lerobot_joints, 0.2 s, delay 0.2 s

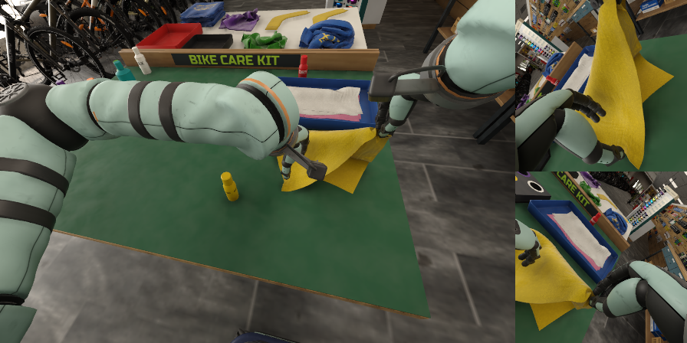R joints 134 68 -86 121 -129 96 -124, 540 -102 138, 0 0 -100, 100 -1 0, 0, tips 15 38 103, 18 53 104, 4 42 106. L joints 107 54 -69 121 92 -99 107, 532 31 47, 0 0 -100, -96 29 0, 49, tips 13 -9 104, 18 -70 105, 3 -70 105. Torso joints 81. Base. Camera 272 20 359, 58 20 -79, 21 -97 -9
{"right_j1.pos": 134.1, "right_j2.pos": 67.7, "right_j3.pos": -86.1, "right_j4.pos": 120.8, "right_j5.pos": -129.0, "right_j6.pos": 95.7, "right_j7.pos": -124.0, "right_grip.pos": 0, "right_thumb_x.pos": 15.0, "right_thumb_y.pos": 38.5, "right_thumb_z.pos": 103.1, "right_index_x.pos": 17.6, "right_index_y.pos": 52.6, "right_index_z.pos": 104.4, "right_middle_x.pos": 4.3, "right_middle_y.pos": 41.8, "right_middle_z.pos": 105.5, "left_j1.pos": 107.3, "left_j2.pos": 53.8, "left_j3.pos": -68.9, "left_j4.pos": 121.4, "left_j5.pos": 91.7, "left_j6.pos": -98.8, "left_j7.pos": 106.8, "left_grip.pos": 61, "left_thumb_x.pos": 12.8, "left_thumb_y.pos": -8.9, "left_thumb_z.pos": 104.4, "left_index_x.pos": 18.1, "left_index_y.pos": -70.2, "left_index_z.pos": 105.4, "left_middle_x.pos": 3.4, "left_middle_y.pos": -70.4, "left_middle_z.pos": 105.1, "t1.pos": 81.4, "forward.pos": 0.0, "left.pos": 0.0, "turn_left.pos": 0.0}

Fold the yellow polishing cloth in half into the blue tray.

{"right_j1.pos": 134.1, "right_j2.pos": 67.7, "right_j3.pos": -86.1, "right_j4.pos": 120.8, "right_j5.pos": -129.0, "right_j6.pos": 95.7, "right_j7.pos": -124.0, "right_grip.pos": 0, "right_thumb_x.pos": 14.8, "right_thumb_y.pos": 52.1, "right_thumb_z.pos": 96.9, "right_index_x.pos": 17.2, "right_index_y.pos": 44.3, "right_index_z.pos": 101.6, "right_middle_x.pos": 4.3, "right_middle_y.pos": 35.3, "right_middle_z.pos": 101.9, "left_j1.pos": 104.0, "left_j2.pos": 52.7, "left_j3.pos": -70.3, "left_j4.pos": 121.8, "left_j5.pos": 86.8, "left_j6.pos": -97.5, "left_j7.pos": 107.4, "left_grip.pos": 61, "left_thumb_x.pos": 12.9, "left_thumb_y.pos": -9.0, "left_thumb_z.pos": 104.4, "left_index_x.pos": 18.1, "left_index_y.pos": -69.6, "left_index_z.pos": 105.4, "left_middle_x.pos": 3.5, "left_middle_y.pos": -69.8, "left_middle_z.pos": 105.1, "t1.pos": 81.4, "forward.pos": -0.2, "left.pos": 0.0, "turn_left.pos": 0.0}
